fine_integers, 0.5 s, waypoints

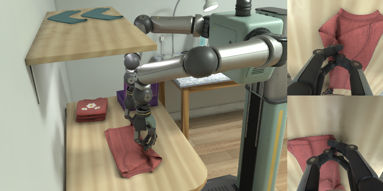R 530 -126 42, 1 -1 -100, -100 -2 -1, 0, tips 0 -6 143, 23 -9 141, 0 10 149, -23 -6 142. L 537 117 59, -1 0 -100, 100 1 -1, 0, tips 0 1 142, 23 10 141, 0 -14 149, -23 10 141. Base. Camera 768 1107 750, -21 -89 -41, -97 25 -5
52953,-12609,4228,22453,-21964,181,0,0,-569,14338,2303,-923,14123,0,961,14854,-2303,-564,14169,53686,11709,5927,-22019,-22314,11,0,0,97,14162,2303,1030,14076,0,-1417,14851,-2303,1037,14106,0,0,0

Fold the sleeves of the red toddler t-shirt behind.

53308,-12590,3959,22457,-21960,180,24,0,1150,13318,2303,-999,14105,0,-965,14032,-2303,-624,14148,55292,11695,5583,-22022,-22326,-7,0,0,-1232,13269,2303,1018,14076,0,425,14090,-2303,1109,14021,-12,-19,2
